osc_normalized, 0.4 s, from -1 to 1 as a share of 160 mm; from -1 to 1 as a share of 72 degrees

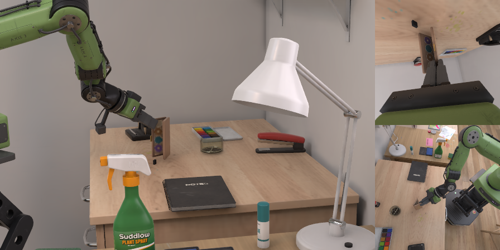R 508 -227 114, 79 -21 -57, 28 96 3, 6. Camera -833 -1363 518, 78 58 -23, 59 -80 -3

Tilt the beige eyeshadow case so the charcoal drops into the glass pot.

[-0.126, -0.025, -0.003, 0.037, -0.009, -0.082, 0.99]
